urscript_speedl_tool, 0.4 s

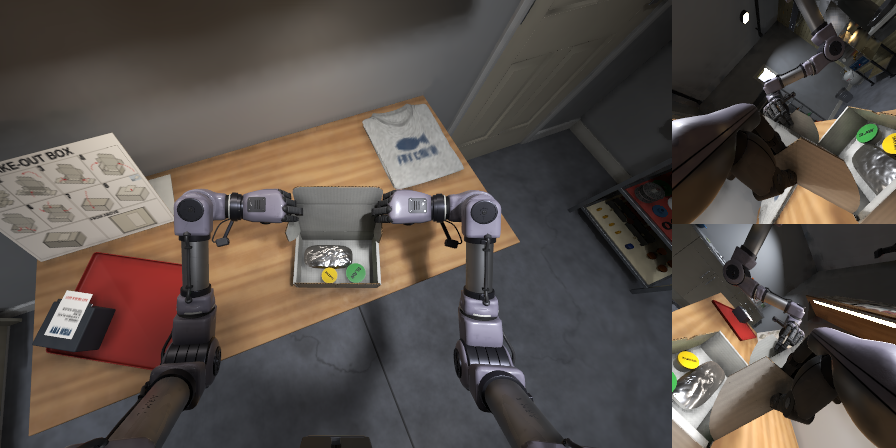R 103 610 256, -57 78 25, -82 -55 -16, 4, tips 13 23 124, 20 42 121, 5 43 120, -12 41 57, -28 39 52. L -98 611 258, 58 78 24, -82 55 17, 3, tips 12 -24 123, 20 -39 121, 5 -45 120, -12 -41 57, -27 -39 52. Base. Head 0 69. Camera 808, 0 93 36, 100 0 0

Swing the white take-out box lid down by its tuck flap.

speedl(in_tool([0.004, 0.009, 0.007, 0.00, 0.00, 0.00]), a=5) # right
rq_move(255) # right
set_thumb([-0.003, -0.022, 0.002]) # right
set_index([0.000, 0.010, 0.002]) # right
set_middle([0.000, 0.007, 0.003]) # right
set_ring([0.000, 0.000, 0.000]) # right
set_little([0.000, 0.000, 0.000]) # right
speedl(in_tool([0.004, -0.011, 0.005, 0.00, 0.00, 0.00]), a=5) # left
rq_move(255) # left
set_thumb([-0.002, 0.024, 0.002]) # left
set_index([0.000, -0.009, 0.005]) # left
set_middle([0.000, -0.008, -0.001]) # left
set_ring([0.000, 0.000, 0.000]) # left
set_little([0.000, 0.000, 0.000]) # left
set_base([0.000, 0.000, 0.000])
set_head([0.00, 0.00])
